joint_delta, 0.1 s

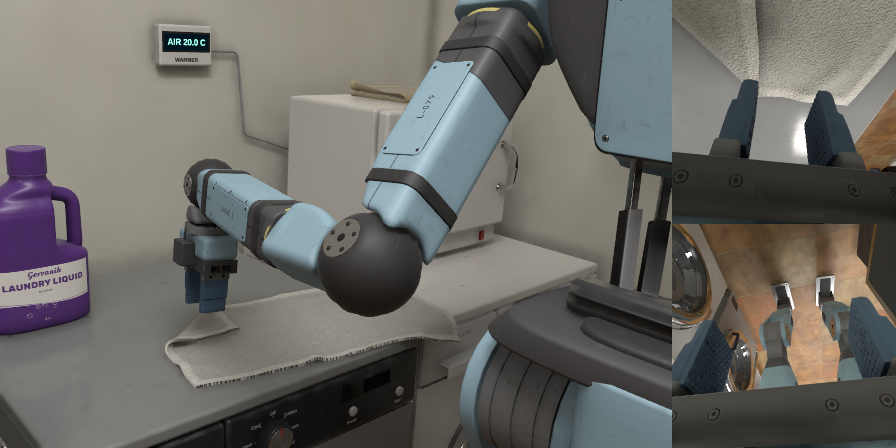R joints 34 -8 -38 78 16 -110 41, 589 34 1031, 0 0 -100, 0 -100 0, 94. L joints -43 -7 83 105 37 -95 -86, -189 642 935, -9 -4 -100, -11 -99 5, 40. Torso joints 502. Camera -694 -201 1328, 65 72 -27, 75 -66 5

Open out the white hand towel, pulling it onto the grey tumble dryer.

L529510513491492482575500
